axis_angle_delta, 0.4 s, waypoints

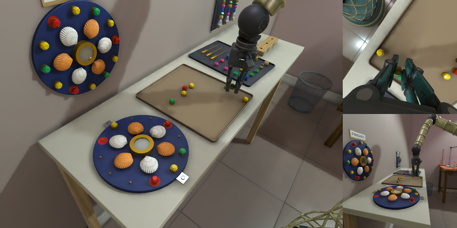R 625 -291 58, 0 1 -100, 100 9 0, 18. Base. Camera 630 418 523, 21 -70 -69, -93 -35 6

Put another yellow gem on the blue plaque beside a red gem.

position: 5.2 14.7 2.7; rotation: -0.54 0.71 0.45 0.2; gripper: 0.0
base: 0.0 0.0 0.0
